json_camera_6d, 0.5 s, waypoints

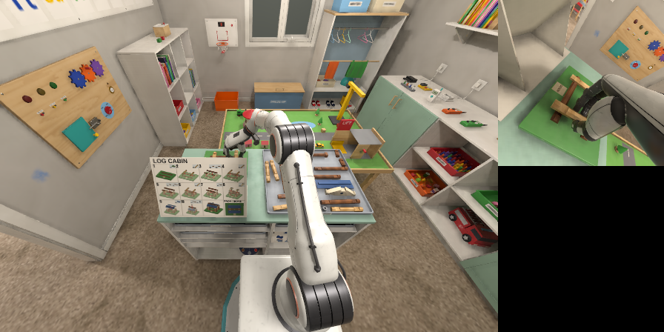R -80 -44 988, 0 67 75, -100 -2 2, 17, tips 21 46 176, 34 84 178, 9 85 178, -15 61 79, -31 60 72. Base. Head 0 48. Camera 773, 0 -67 -74
{"arm": {"position": [-0.080, -0.044, 0.988], "rotation": [-0.027, 0.746, -0.666, -1.000, -0.019, 0.019], "gripper": 0.017, "thumb": [0.021, 0.046, 0.176], "index": [0.034, 0.084, 0.178], "middle": [0.009, 0.085, 0.178], "ring": [-0.015, 0.061, 0.079], "little": [-0.031, 0.060, 0.072]}, "base": [0.000, 0.000, 0.000], "head": [0.001, 0.837]}

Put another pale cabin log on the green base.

{"arm": {"position": [-0.079, -0.042, 0.991], "rotation": [-0.031, 0.745, -0.666, -1.000, -0.022, 0.022], "gripper": 0.002, "thumb": [0.023, 0.060, 0.173], "index": [0.033, 0.078, 0.176], "middle": [0.008, 0.080, 0.175], "ring": [-0.015, 0.062, 0.079], "little": [-0.031, 0.060, 0.072]}, "base": [0.000, 0.000, 0.000], "head": [-0.001, 0.836]}
